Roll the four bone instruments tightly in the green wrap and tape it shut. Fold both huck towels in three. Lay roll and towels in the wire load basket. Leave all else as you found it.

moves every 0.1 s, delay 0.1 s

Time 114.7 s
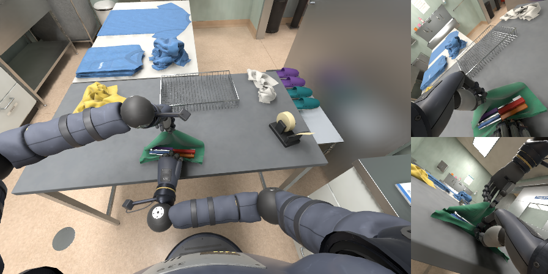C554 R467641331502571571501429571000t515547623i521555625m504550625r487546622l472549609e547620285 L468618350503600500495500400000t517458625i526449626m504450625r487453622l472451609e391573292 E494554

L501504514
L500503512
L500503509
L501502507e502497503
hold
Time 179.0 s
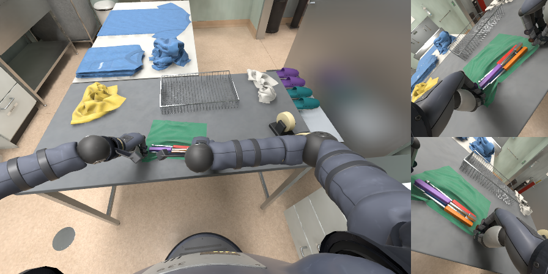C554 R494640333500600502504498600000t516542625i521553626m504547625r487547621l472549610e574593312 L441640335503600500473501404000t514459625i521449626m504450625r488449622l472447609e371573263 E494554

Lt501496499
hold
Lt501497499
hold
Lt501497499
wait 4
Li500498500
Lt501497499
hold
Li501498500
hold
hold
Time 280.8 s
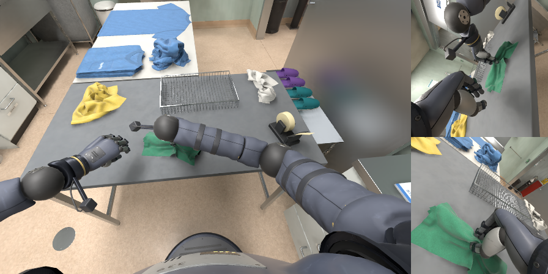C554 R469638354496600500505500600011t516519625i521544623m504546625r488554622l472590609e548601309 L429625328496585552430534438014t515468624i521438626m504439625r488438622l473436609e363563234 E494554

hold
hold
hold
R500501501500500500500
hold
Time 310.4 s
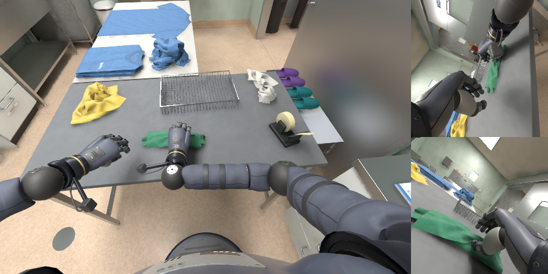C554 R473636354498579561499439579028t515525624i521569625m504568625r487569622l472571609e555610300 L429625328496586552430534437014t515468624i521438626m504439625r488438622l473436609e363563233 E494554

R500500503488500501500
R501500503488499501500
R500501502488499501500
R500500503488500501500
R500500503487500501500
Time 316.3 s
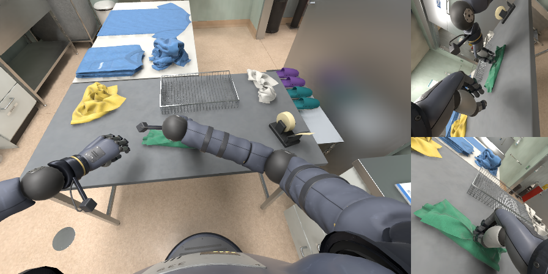C554 R473638356495600504500496600000t515539626i522551626m504549627r487547622l472549609e552604306 L429625328496586552430534437014t515468624i521438626m504439625r488438622l473436609e363563233 E494554

R500493504499502503500t502524491
R500491505498502504500
R499491505498501504500m501493496
R499492506498501504500
R500494506498502504500
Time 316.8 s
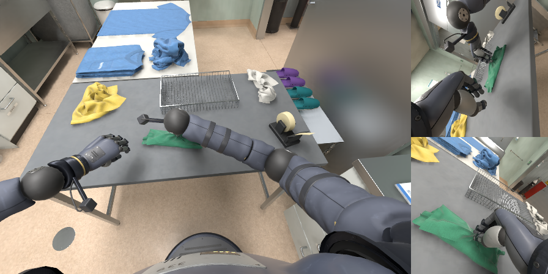C554 R472635359488599501502500600000t515540625i522552626m504548626r487547622l472549609e552604306 L429625328496586552430534437014t515468624i521438626m504439625r488438622l473436609e363563233 E494554

R500495507497502504500
R500496506497501504500
R499497506497501503500
R499498507497501503500
R499498507497501504500
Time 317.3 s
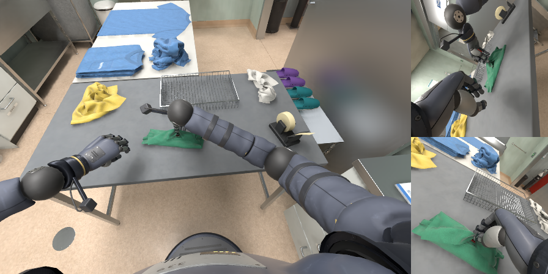C554 R472632362482598495505506600000t515540625i522552626m504549626r487547622l472549609e552603307 L429625328496586552430534437014t515468624i521438626m504439625r488438622l473436609e363563233 E494554

R500497507497501504500
R500497507497501503500
R500498507497501503500
R500499505497501503500e500495504
R500499504498501502500
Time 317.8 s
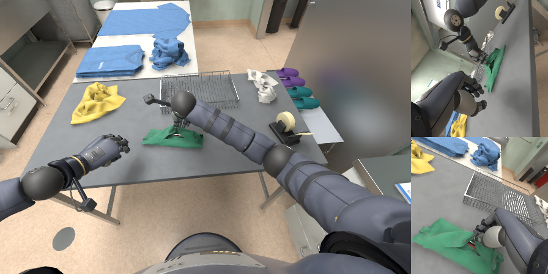C554 R471631365475596490506512599000t515540625i522552626m504549626r487547622l472549609e551601308 L429625328496586552430534437014t515468624i521438626m504439625r488438622l473436609e363563233 E494554

R500499503498501501500t502522491
hold
R500499501
hold
hold
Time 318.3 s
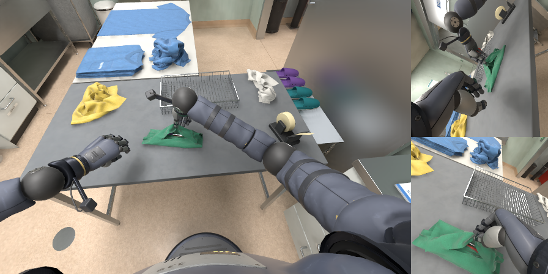C554 R471631367474596488507514599000t515540625i522552626m504549626r487547622l472549609e551601309 L429625328496586552430534437014t515468624i521438626m504439625r488438622l473436609e363563233 E494554

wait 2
Lt514494500i501487502m499494502r500499500
Lt538478491i503460498m499478505r499486503l498495501
Lt548461476i504438487m499437498r497461501l493479499
Lt535448462i505435472m500426484r496436489l489460491
Lt505447456i503460477m501437474r496434473l489455482
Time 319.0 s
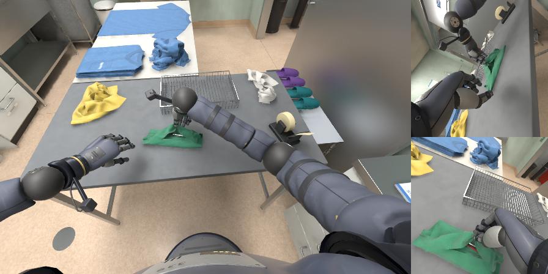C554 R471631367474596488507514599000t515540625i522552626m504549626r487547622l472549609e551601309 L429625328496586552430534437034t560441611i524388621m503396630r486412625l468423610e363563233 E494554

Lt494466470i501483486m501467477l493465481
Lt490484487i500496495m501490492r500488492l498485490
Lt495498500i497507506m500507505r500500501l499494494
Lt496513509i491536523m499547521r501526517l500506504
Lt489528513i491569527m500590503r504569513l506540513
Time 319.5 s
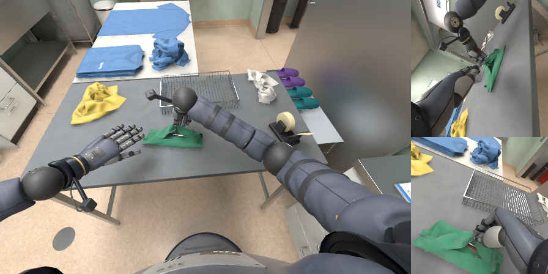C554 R471631367474596488507514599000t515540625i522552626m504549626r487547622l472549609e551601309 L429625328496586552430534437024t558399577i525364605m504356611r483361604l459382591e363563233 E494554

Lt478541508i495579515m502592464r506593479l515573495
Lt470544497i499558501m503557453r506570452l517568467
Lt477531493r503531452l506539460
Lt486518497m501503490l505509472
Lt492504497m500501494r500501491l503500490
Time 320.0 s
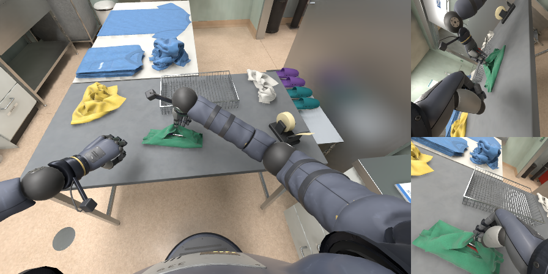C554 R471631367474596488507514599000t515540625i522552626m504549626r487547622l472549609e551601309 L429625328496586552430534437000t530452583i517453624m506456580r490460571l476462567e363563233 E494554

L501500500t496501499m500500495r500500497l501499496
R500500500499500501500 L505501501499500497500t499501499
R501500501498500501500 L509501504499499495500t499501499
R501501502496500501500 L513502507499497492500t497500499
R501500503495500502500 L516504508499496490500
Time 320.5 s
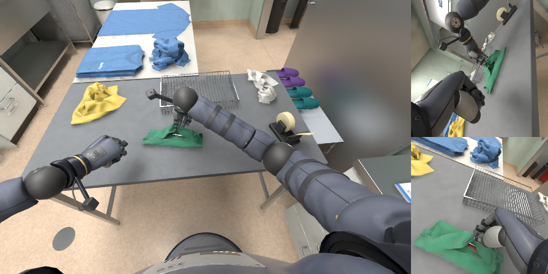C554 R471631367473595486507516598000t515540625i522552626m504549626r487547622l472549609e551600309 L432625329499586551432537436000t523457581i517454624m506456574r490460566l478461560e364568235 E494554

R500500503495500502500 L518504508498496489500t499499499i500498501
R501501503495501502500 L518503508498497489500
R501501503495501502500 L518503508499497489500
R501501503495500502500 L518504508499497490500
R501500503495500502500 L518504508498496490500
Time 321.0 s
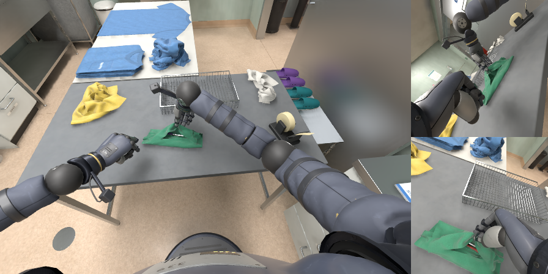C554 R471632368470593478507525596000t515540625i522552626m504549626r487547622l472549609e550599310 L441627333512586549444547431000t521456580i518452625m506456574r490460566l478461560e367578237 E494554

R501501503495501501500 L518504509498496489500
R501501503495501501500 L519504510499496489500
R501501503495500502500 L520505512500496491500
R501501503495500502500 L522506514500495495500
R501501503495500502500 L524507516501494498500
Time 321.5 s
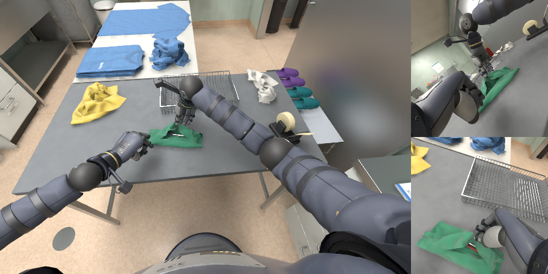C554 R472632369466589468507536593000t515540625i522552626m504549626r487547622l472549609e548597311 L452630339526584548460555426000t521456580i518452625m506456574r490460566l478461560e377596241 E494554

R501501503495501502500 L525507518501493499500
R501501503495501501500 L525508519501493500500
R501500503495500501500 L523507518502494500500
R501500503496500501500 L521506516501494500500
R501500502497500501500 L516504512501495500500e523516509
